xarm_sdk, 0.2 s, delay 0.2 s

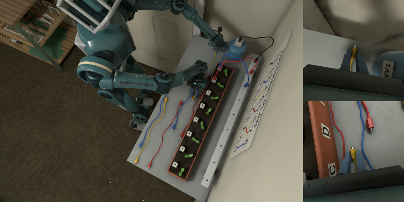R 499 -82 816, -6 -50 -86, -96 27 -9, 14. L 611 308 815, 14 48 -87, 96 -26 1, 14. Base. Camera 506 -619 2026, -20 35 -92, 97 21 -13
right.set_servo_cartesian([499.4, -82.1, 816.4, -173.9, -29.7, -108.6])
right.set_gripper_position(111)
left.set_servo_cartesian([611.0, 308.2, 815.4, 179.6, -29.9, 74.9])
left.set_gripper_position(112)
base.move(0.0, 0.0, 0.0)

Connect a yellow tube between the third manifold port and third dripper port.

right.set_servo_cartesian([501.6, -60.5, 853.6, -173.8, -20.1, -108.7])
right.set_gripper_position(0)
left.set_servo_cartesian([604.7, 283.9, 853.2, 179.3, -20.6, 75.1])
left.set_gripper_position(0)
base.move(-0.1, -0.2, 0.0)
